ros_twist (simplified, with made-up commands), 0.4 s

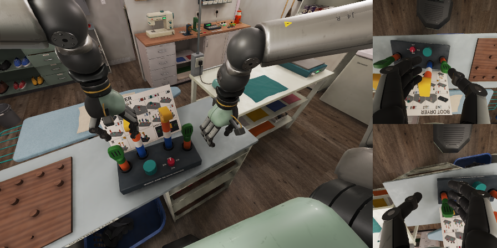R 406 -246 1182, -1 0 -100, -7 100 0, 54, tips 0 -37 145, 23 35 146, 0 35 147, -23 35 146. L 473 71 1248, -6 0 -100, -7 100 0, 54, tips 0 37 145, 23 -34 146, 0 -35 146, -23 -35 146. Base. Camera 130 -27 1599, 65 -23 -73, -33 -94 0

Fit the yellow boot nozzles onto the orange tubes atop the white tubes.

right_twist: {linear: {x: 0.000, y: 0.000, z: 0.000}, angular: {x: 0.00, y: 0.00, z: 0.00}}
right_gripper: {position: 0.055}
right_thumb: {thumb_x: 0.000, thumb_y: 0.000, thumb_z: 0.000}
right_index: {index_x: 0.000, index_y: 0.000, index_z: 0.000}
right_middle: {middle_x: 0.000, middle_y: 0.000, middle_z: 0.000}
right_ring: {ring_x: 0.000, ring_y: 0.000, ring_z: 0.000}
left_twist: {linear: {x: -0.056, y: 0.007, z: -0.008}, angular: {x: 0.00, y: 0.00, z: 0.00}}
left_gripper: {position: 0.054}
left_thumb: {thumb_x: 0.000, thumb_y: 0.000, thumb_z: 0.000}
left_index: {index_x: 0.000, index_y: 0.000, index_z: 0.000}
left_middle: {middle_x: 0.000, middle_y: 0.000, middle_z: 0.000}
left_ring: {ring_x: 0.000, ring_y: 0.000, ring_z: 0.000}
cmd_vel: {linear: {x: 0.000, y: 0.000}, angular: {z: 0.000}}
